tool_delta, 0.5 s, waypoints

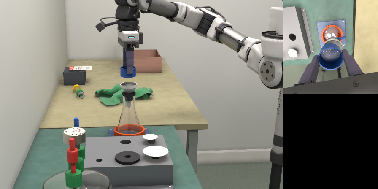R -43 286 1258, 0 100 0, -21 0 98, 50. Camera 1310, 0 29 96, 100 0 0

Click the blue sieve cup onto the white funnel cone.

R497506510500500500490
